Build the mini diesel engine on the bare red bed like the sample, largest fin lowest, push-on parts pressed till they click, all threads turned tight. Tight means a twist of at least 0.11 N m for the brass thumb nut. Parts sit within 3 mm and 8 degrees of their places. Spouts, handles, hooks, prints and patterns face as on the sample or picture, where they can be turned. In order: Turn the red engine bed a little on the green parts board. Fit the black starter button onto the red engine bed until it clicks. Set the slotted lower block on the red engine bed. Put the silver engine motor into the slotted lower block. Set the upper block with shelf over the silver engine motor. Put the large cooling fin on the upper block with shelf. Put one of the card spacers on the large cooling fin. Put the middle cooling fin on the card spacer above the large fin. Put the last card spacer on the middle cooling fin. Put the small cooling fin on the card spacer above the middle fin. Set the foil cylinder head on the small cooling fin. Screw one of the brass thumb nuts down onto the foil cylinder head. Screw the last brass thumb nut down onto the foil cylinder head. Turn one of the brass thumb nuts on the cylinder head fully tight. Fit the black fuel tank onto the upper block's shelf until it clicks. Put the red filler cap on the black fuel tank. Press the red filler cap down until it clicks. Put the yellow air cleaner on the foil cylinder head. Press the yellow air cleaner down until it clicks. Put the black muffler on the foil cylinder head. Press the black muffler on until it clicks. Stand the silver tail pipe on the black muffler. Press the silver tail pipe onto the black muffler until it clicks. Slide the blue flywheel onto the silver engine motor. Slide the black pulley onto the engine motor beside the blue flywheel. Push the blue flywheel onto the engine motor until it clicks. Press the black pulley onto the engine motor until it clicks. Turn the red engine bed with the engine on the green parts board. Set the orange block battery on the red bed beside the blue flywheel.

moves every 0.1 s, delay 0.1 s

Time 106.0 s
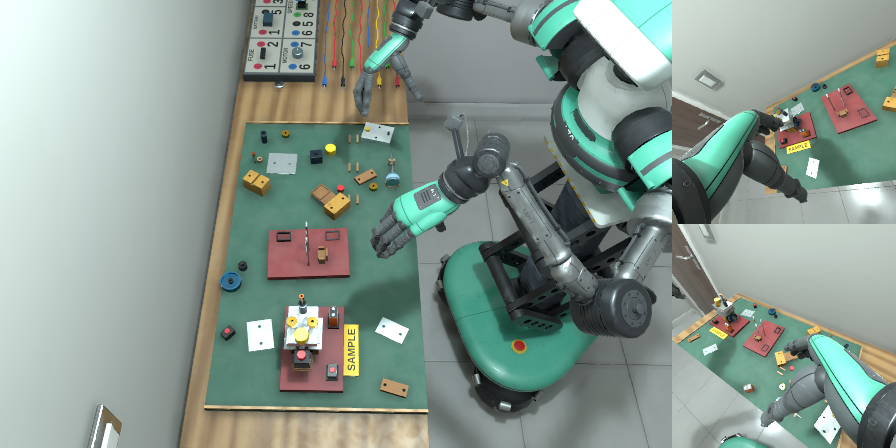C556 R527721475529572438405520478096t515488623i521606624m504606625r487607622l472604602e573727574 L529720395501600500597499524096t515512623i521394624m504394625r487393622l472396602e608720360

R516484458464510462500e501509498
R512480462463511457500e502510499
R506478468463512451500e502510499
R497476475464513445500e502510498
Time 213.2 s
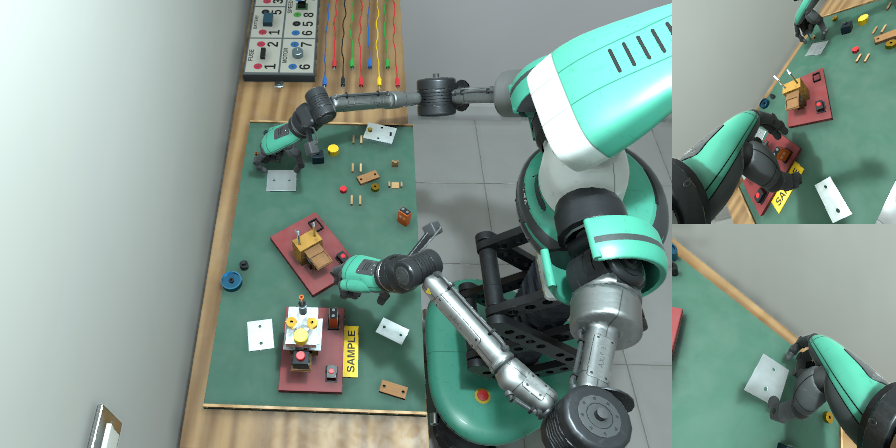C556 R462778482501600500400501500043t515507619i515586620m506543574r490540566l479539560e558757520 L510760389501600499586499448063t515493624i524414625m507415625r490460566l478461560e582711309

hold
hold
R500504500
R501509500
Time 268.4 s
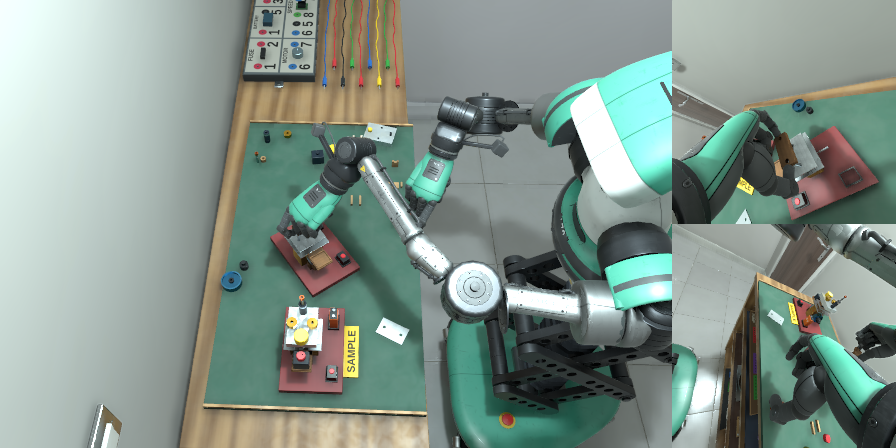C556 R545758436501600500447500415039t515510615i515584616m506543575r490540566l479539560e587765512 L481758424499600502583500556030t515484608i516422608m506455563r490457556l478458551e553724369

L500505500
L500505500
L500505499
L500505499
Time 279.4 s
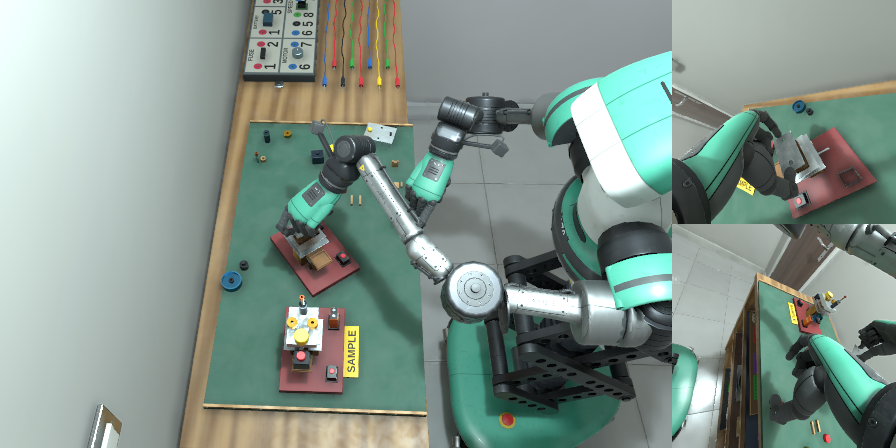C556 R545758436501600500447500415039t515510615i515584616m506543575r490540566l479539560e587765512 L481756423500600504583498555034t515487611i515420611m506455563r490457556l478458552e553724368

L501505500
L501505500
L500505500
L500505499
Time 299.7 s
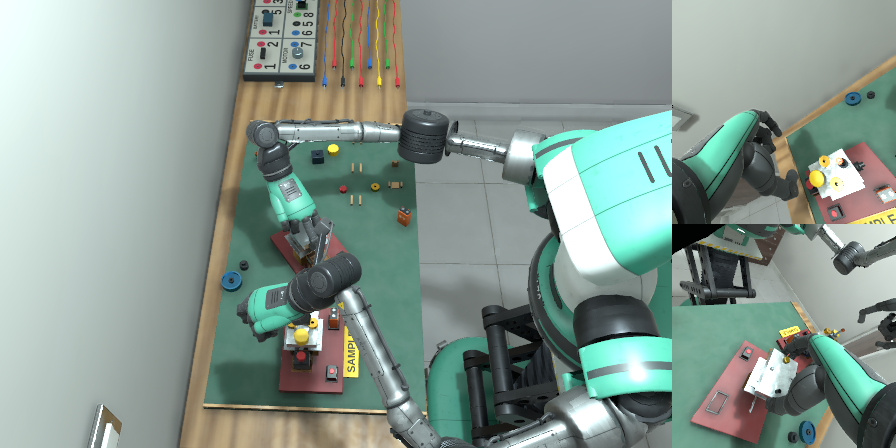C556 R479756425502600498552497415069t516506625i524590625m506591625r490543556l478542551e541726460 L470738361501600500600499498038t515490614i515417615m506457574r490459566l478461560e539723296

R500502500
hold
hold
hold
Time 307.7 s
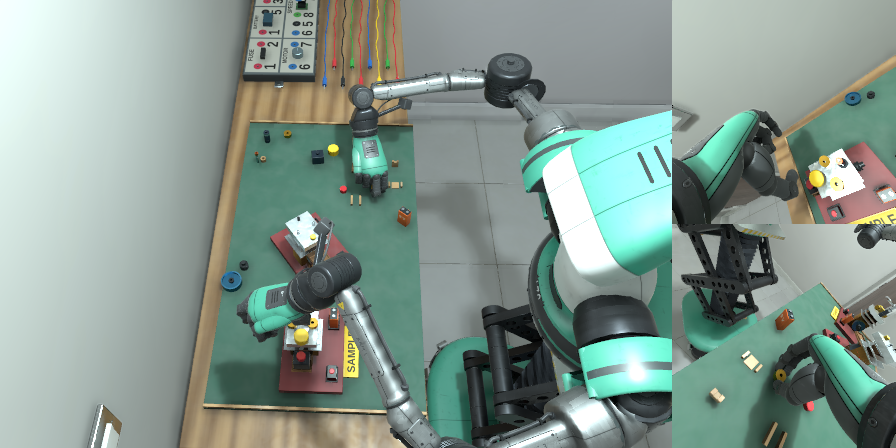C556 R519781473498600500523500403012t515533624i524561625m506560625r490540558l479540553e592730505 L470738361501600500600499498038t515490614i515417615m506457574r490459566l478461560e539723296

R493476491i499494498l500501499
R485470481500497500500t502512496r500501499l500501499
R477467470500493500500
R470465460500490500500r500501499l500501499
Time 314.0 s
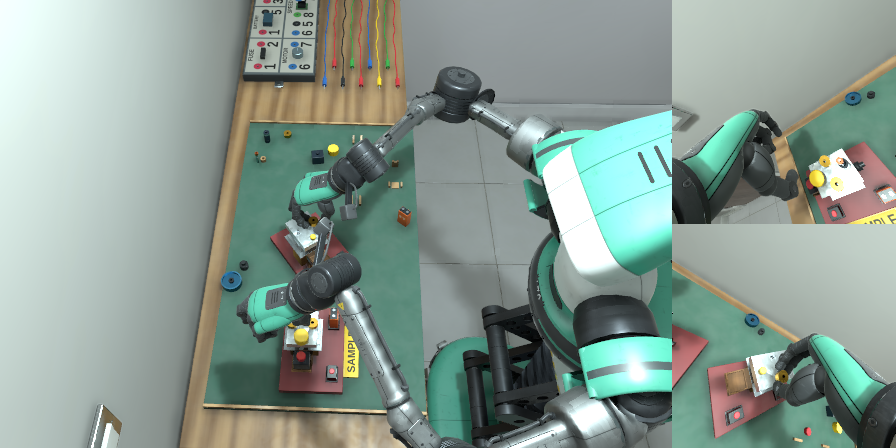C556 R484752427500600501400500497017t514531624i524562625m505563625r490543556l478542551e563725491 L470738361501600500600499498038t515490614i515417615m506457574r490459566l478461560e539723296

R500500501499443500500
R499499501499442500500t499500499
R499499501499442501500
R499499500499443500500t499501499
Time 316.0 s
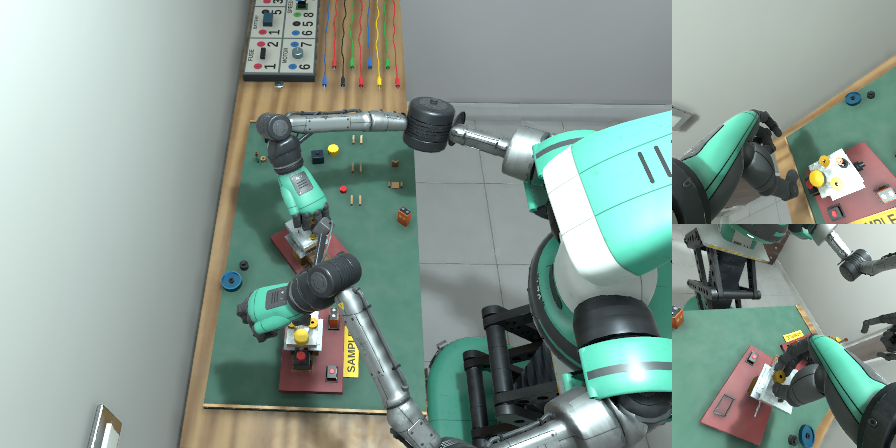C556 R484753427499600499554500416015t514530625i524560625m506559624r490540565l479539559e544725468 L470738361501600500600499498038t515490614i515417615m506457574r490459566l478461560e539723296

R500499500500525500500t502516495i499494498m499495498
R501500500500544500500t502516495i499492497m500493498r500500497l501501497
R501499500499555500500t503517495i498492497m500494498r500500497e535508546
R501499500499557501500t504517495i498491497l500500498
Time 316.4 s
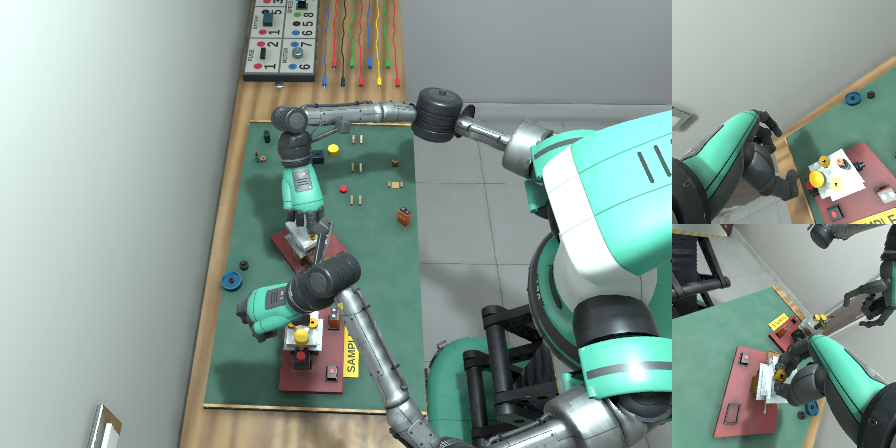C556 R484753427499600500504500400011t513532624i524559625m506558624r490540561l479540556e553728481 L470738361501600500600499498038t515490614i515417615m506457574r490459566l478461560e539723296

R501499500499558501500t505520494i498490497m500492497r500500497l500500498
R501499499499558500500t505520493m500492496l500500498
R501499499499557500500i498489496r500501497l500501498
R501499499500557500500l500501498
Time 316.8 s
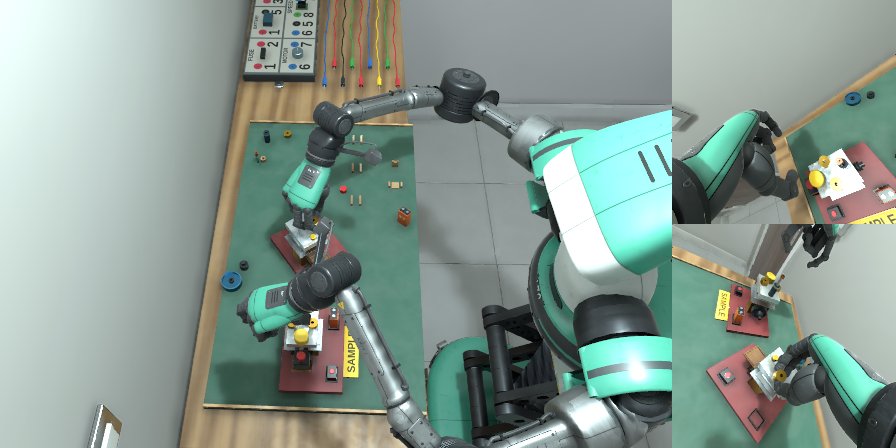C556 R484752428499600500430500428010t513533624i524559625m506558624r490540558l479540553e565727493 L470738361501600500600499498038t515490614i515417615m506457574r490459566l478461560e539723296

R501499498500557501500e503490503
R501499498500557501500
R501499498501557501500t506520493r499501499l500501499
R500499498501558500500
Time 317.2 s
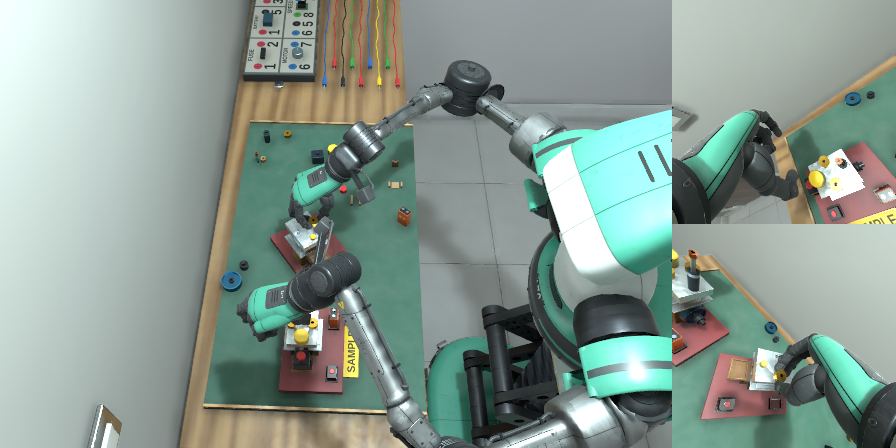C556 R484752428499600500400499500010t512533624i524559625m506558624r490541557l478541552e563724491 L470738362501600500600499498038t515490614i515417615m506457574r490459566l478461560e539723296

R500499498501558500500e466494468
R500499498501554500500t507519493m499491496r500502499
R500498498501536500500
hold
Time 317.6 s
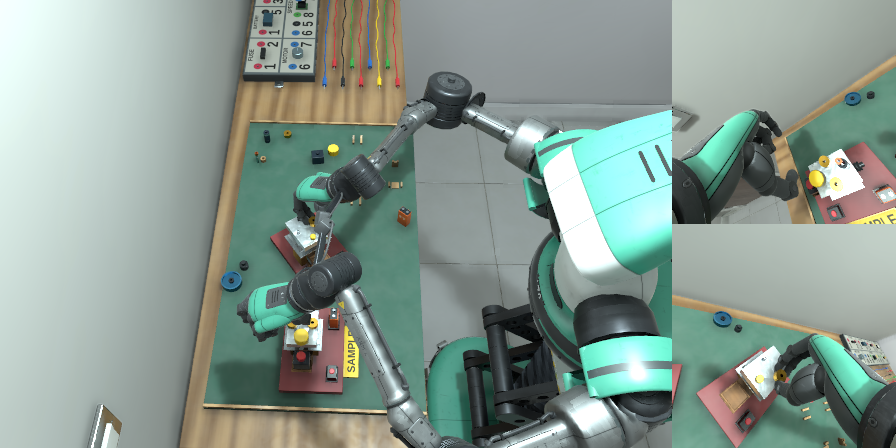C556 R484753427499600499423500564010t513533624i524559625m506558624r490543556l478542551e552723480 L470738361501600500600499498038t515490614i515417615m506457574r490459566l478461560e539723296

hold
R500499499501500500500
hold
Rt505515496i498491497m500493497
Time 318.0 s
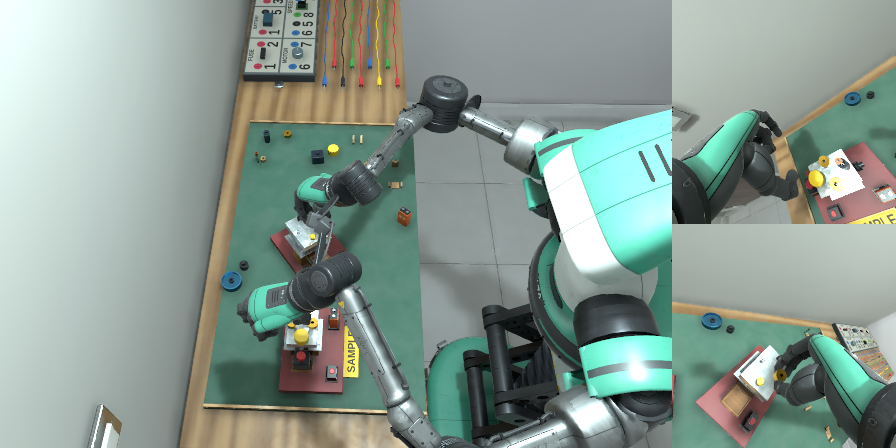C556 R484753427499600500425499566010t513533624i524559625m506558624r490543556l478541551e552723479 L470738361501600500600499498038t515490614i515417615m506457574r490459566l478461560e539723296

R499499498500497499500t501505499i499497499m500498499
R499499499500491499500t500499500i500501500m500501500
R500499499500473500500t500499500m500501500
R500499499501455500500t500499500i500502500m500502500e526501528
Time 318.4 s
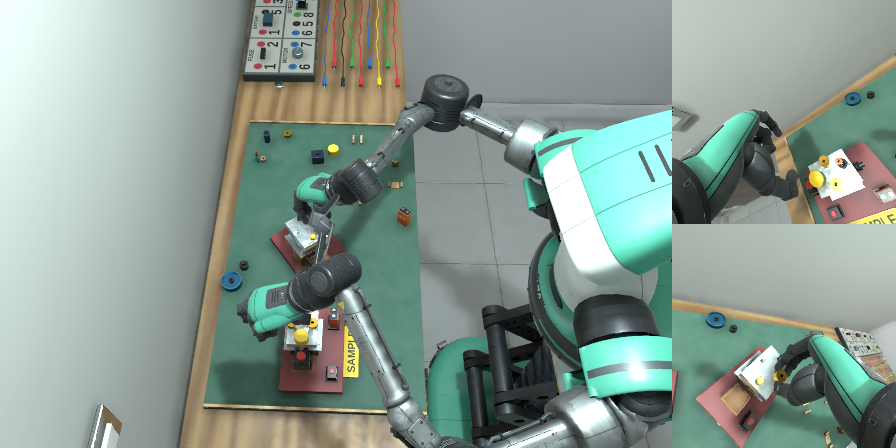C556 R484753427499600499415500553014t513531624i525561625m506560625r490543556l478541551e554723483 L470738361501600500600499498038t515490614i515417615m506457574r490459566l478461560e539723296

R500499500501445500500t500498500i500502500
R500499500500442500500
R500499500499442500500m500500499
R500499500499443500500t500500499
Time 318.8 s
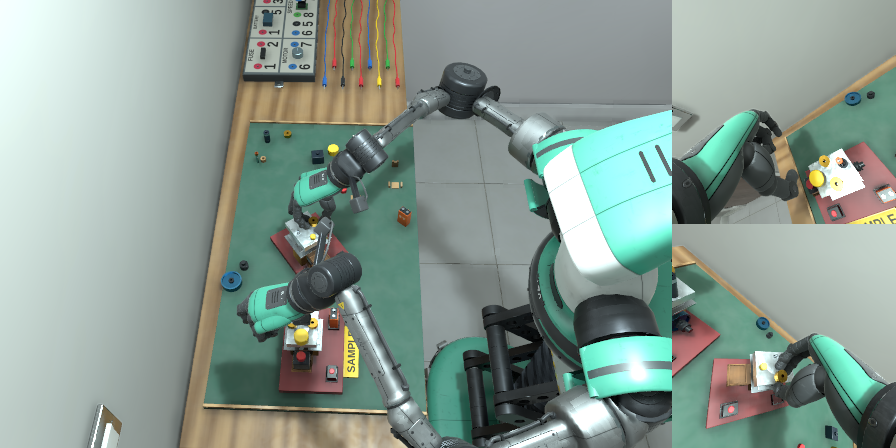C556 R484752427499600501403500476018t513529624i525562625m506562625r490543556l478541551e565725493 L470738361501600500600499498038t515490614i515417615m506457574r490459566l478461560e539723296

R500500500499443500500e504503503
R499500501500443500500
R499499501500443500500
R500500500499443500500i500501500
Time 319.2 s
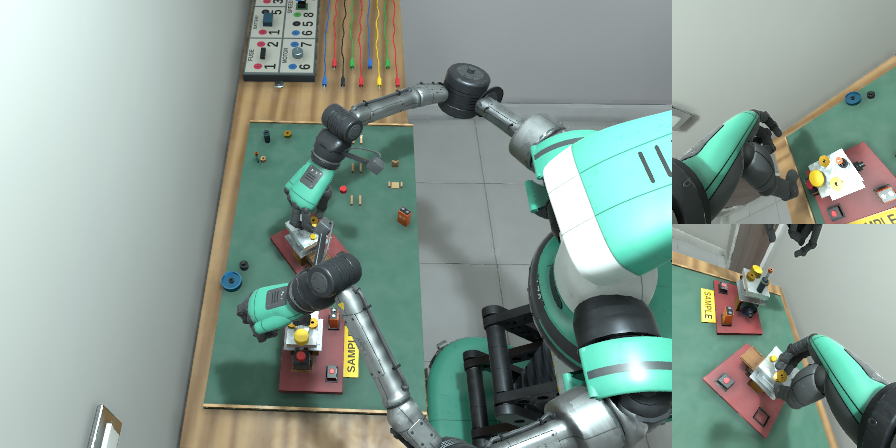C556 R484752428499600501449500414018t513530623i525563625m506562624r490543556l478541551e563727491 L470738361501600500600499498038t515490614i515417615m506457574r490459566l478461560e539723296

R500500499499442500500t501500501m500501501r500499502l500499502
R500500499500442500500r500500503l500499504
R500500499501442500500m500501501r500499504l500499503e463490455
R501500499501446500500i499500500
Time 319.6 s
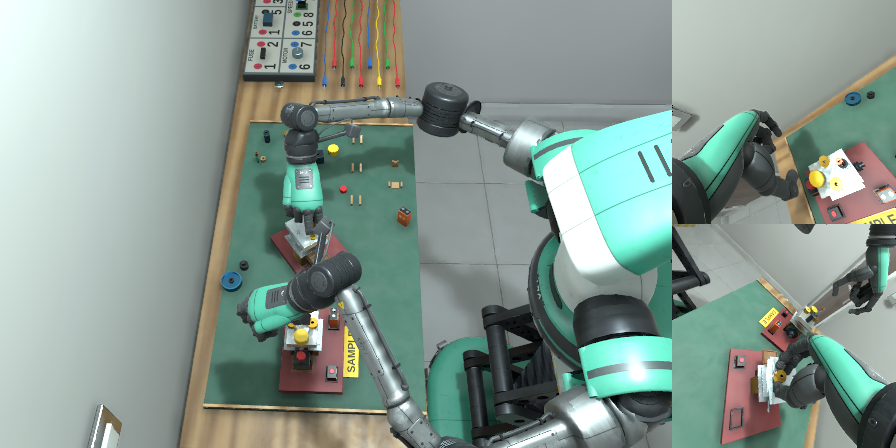C556 R484753427498600499527499404019t514529624i525563625m506563625r490542559l478540554e549727476 L470738361501600500600499498038t515490614i515417615m506457574r490459566l478461560e539723296

R501499499501465500500l501500502
R501499500501486500500t501501500r500500502
R501499501501497500500
Rr500499502l500499501
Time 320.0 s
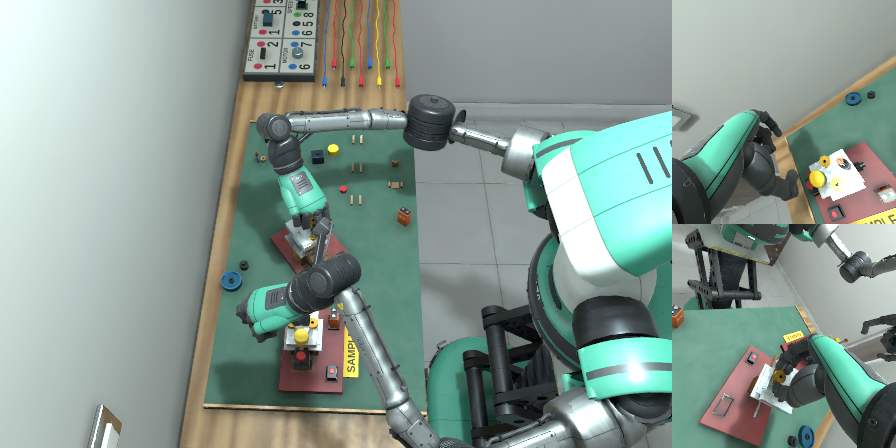C556 R484753427498600499556500417020t514529625i524563625m506563625r490542561l479540556e544724468 L470738361501600500600499498038t515490614i515417615m506457574r490459566l478461560e539723296

hold
Ri500497500m501497500r500499504l500499504
Ri500495500m501495500r500499504
R500500500500501500500i500495500l501500502
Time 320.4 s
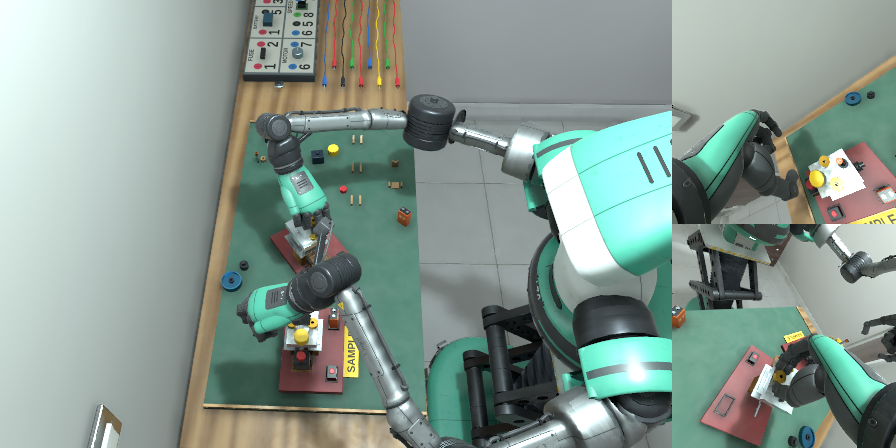C556 R484753427499600499556500417017t515529625i524561626m506560625r490540565l478539559e544724468 L470738361501600500600499498038t515490614i515417615m506457574r490459566l478461560e539723296

R500500500500502500500t501504499i500499499m500500499r500500501
R500500500500502500500t501511497i499498498m499498498r500500498l501500498
R500500500500503500500t502519494i499494497m499494496r500500497l500500497
R501499500500507500500t502522493i498491497m499492496r500500497l501500497
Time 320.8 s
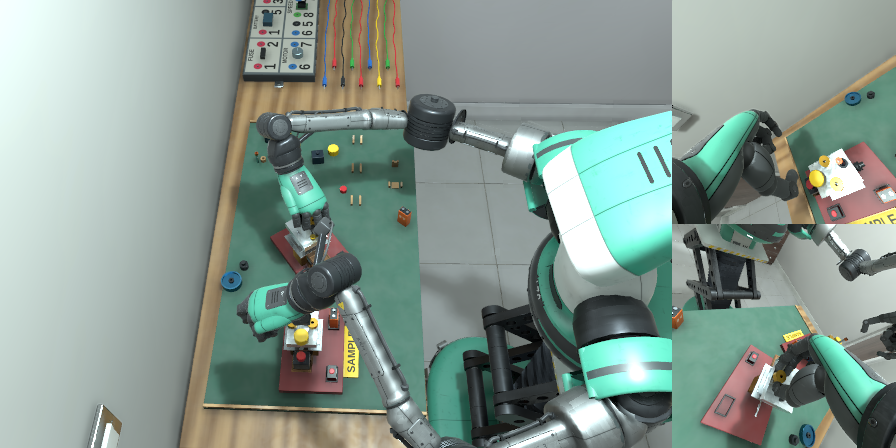C556 R484753427499600499553500415013t515532624i524560625m506559624r490540564l479539558e545725468 L470738361501600500600499498038t515490614i515417615m506457574r490459566l478461560e539723296

R501499500500525500500t502520493r500500497l501500497
R501499499500544500500r500500497e527508539
R501499500500555500500r500500497l500500498
R501499500500557501500i499491497r500500497l500500498
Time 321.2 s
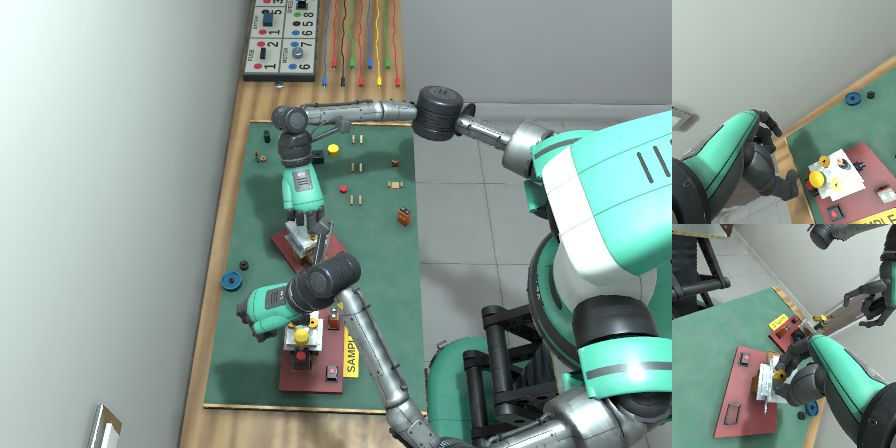C556 R484753427499600500504500400011t514533624i523560625m505558624r490540561l479539555e553727481 L470738361501600500600499498038t515490614i515417615m506457574r490459566l478461560e539723296

R501499499499558501500l500500498
R501499499499558501500r500501497l500501498e532495529
R501499499499557500500
R501499499500557500500
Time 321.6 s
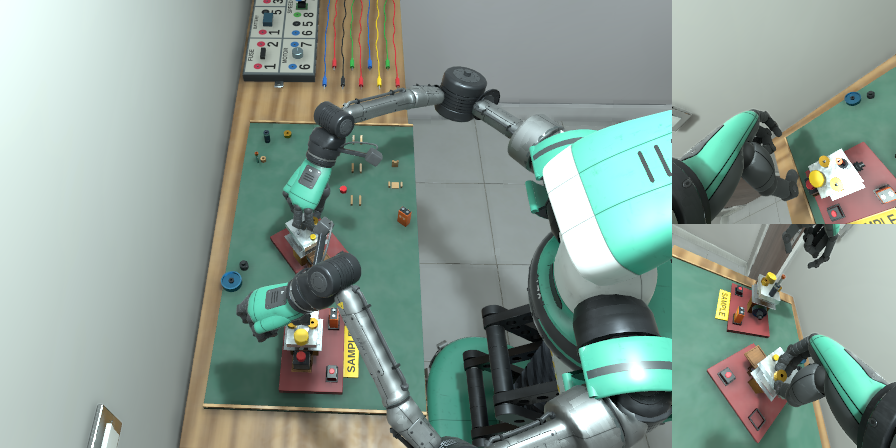C556 R484752428499600500431499428011t513533623i524559625m505559624r490541557l479540552e566726493 L470738361501600500600499498038t515490614i515417615m506457574r490459566l478461560e539723296

R500499499500557500500t504518494m500492497r499501499l500501499
R500499499500558501500
R500499499500558501500e481492485
R500499499501558500500i498491497m500491496r500502499l500501499
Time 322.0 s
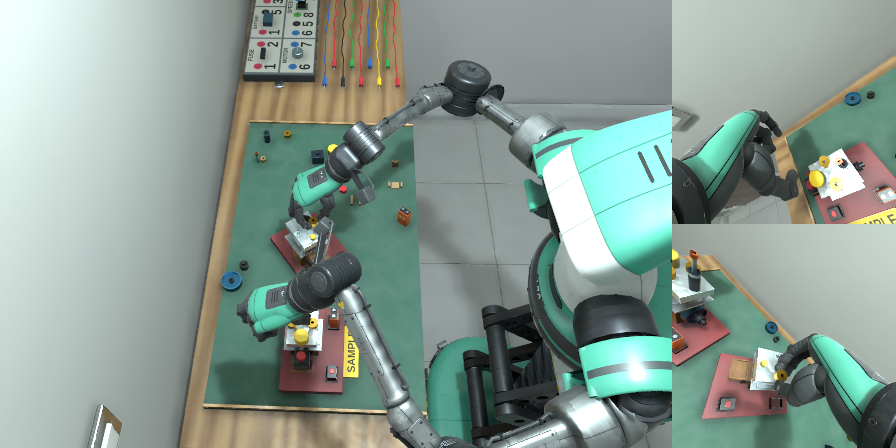C556 R484752427499600499400499500011t513533623i524559625m505559624r490541557l478541552e564724491 L470738361501600500600499498038t515490614i515417615m506457574r490459566l478461560e539723296

R500499499501558500500
R500499499501554500500e466495465
R500499499502536500500
hold
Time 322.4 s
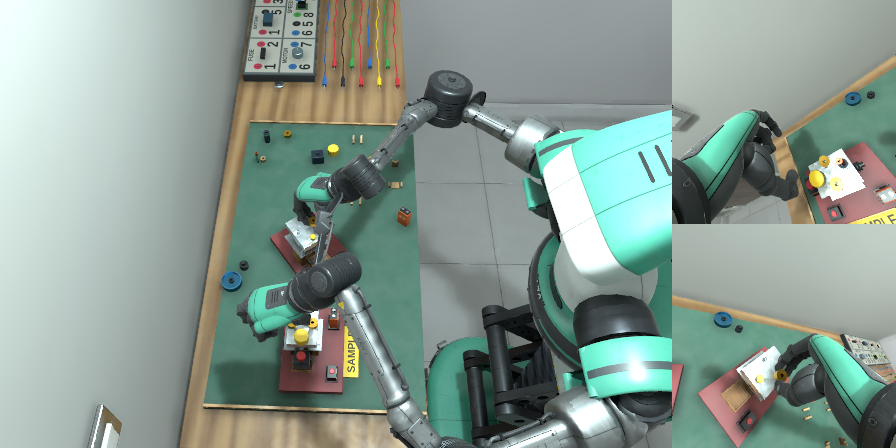C556 R484753427499600499423500564011t513533623i524559625m505559624r490543556l478542551e552722480 L470738361501600500600499498038t515490614i515417615m506457574r490459566l478461560e539723296

hold
hold
R500499500500497499500t504513496i498493497m500493497
R500499500500491499500t501505499i499497499m500498499
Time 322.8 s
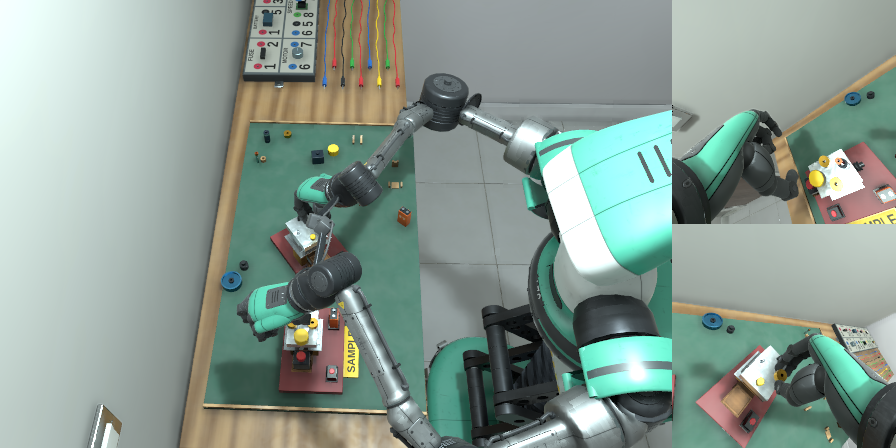C556 R484753427499600500424500565011t513533624i524559625m505559624r490543556l478542551e552722480 L470738361501600500600499498038t515490614i515417615m506457574r490459566l478461560e539723296

R500499500500473500500t500499500i500501500m500501500
R500499500500455500500t500499500m500501500
R501499500500445500500t500499500i500502500m500502500e532503531
R501499500500443500500i500501500
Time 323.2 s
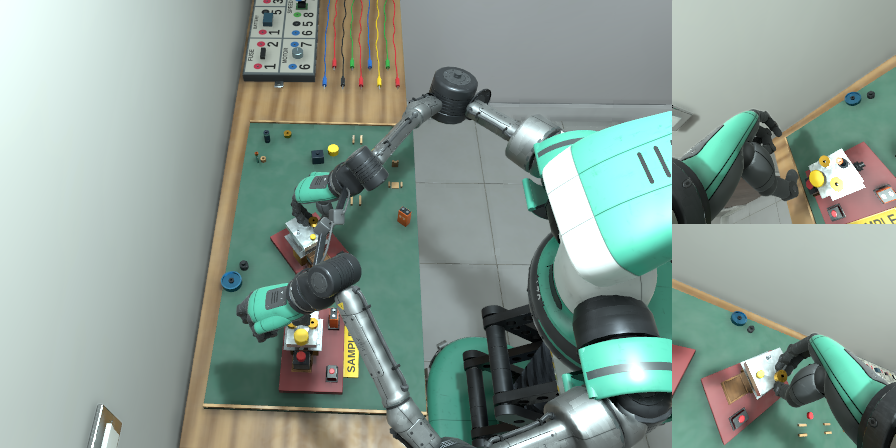C556 R484752427500600500401500517015t513531624i524561625m505561625r490543556l478542551e561723489 L470738361501600500600499498038t515490614i515417615m506457574r490459566l478461560e539723296

R500499500500443500500
R500500501499443500500
R500500501499443500500
R499500501499443500500
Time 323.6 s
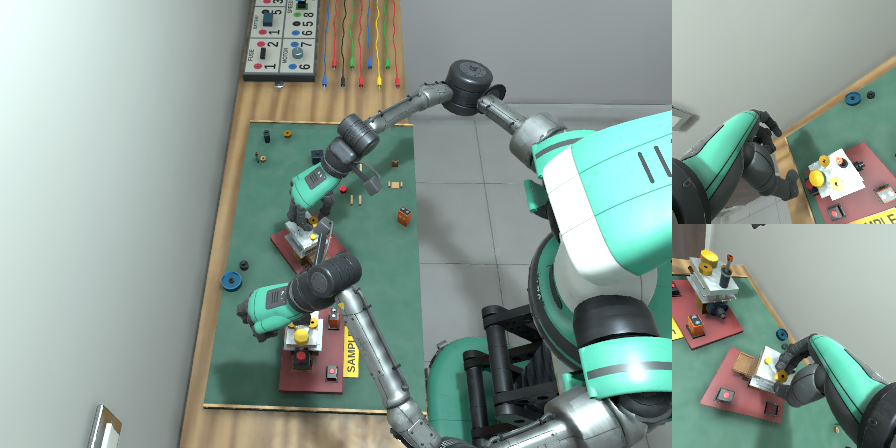C556 R484752427499600501420500441017t513531624i524562625m505562625r490543556l478542551e567725494 L470738361501600500600499498038t515490614i515417615m506457574r490459566l478461560e539723296

R499500500499443500500e481504485
R499500499500442500500
R500499499500442500500t500501499
R501500499500442500500
